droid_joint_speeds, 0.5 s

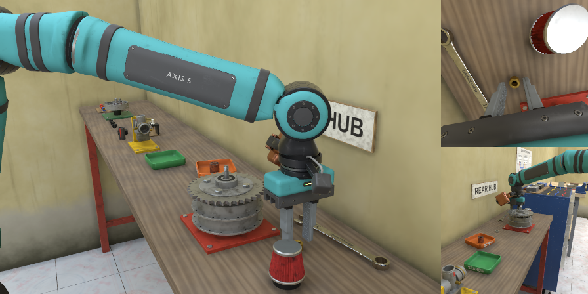R joints 24 12 95 0 73 -122, 705 -285 27, 0 0 -100, -99 -15 0, 32. Camera 421 -840 385, 25 92 -30, 96 -27 -3

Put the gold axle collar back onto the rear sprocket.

[0.00, 0.00, 0.02, 0.01, -0.03, -0.01, 1.00]
